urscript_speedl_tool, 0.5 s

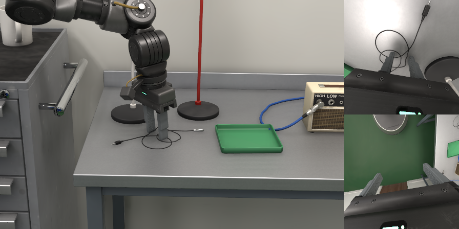R 59 110 729, 0 100 0, 1 0 100, 110. L -28 565 1240, 9 99 7, -62 0 79, 38. Camera 579, 1 39 92, 100 -1 0

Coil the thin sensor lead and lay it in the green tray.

speedl(in_tool([0.000, 0.000, 0.000, 0.00, 0.00, 0.00]), a=5) # right
rq_move(0) # right
speedl(in_tool([-0.001, 0.001, 0.000, 0.01, 0.00, 0.00]), a=5) # left
rq_move(199) # left
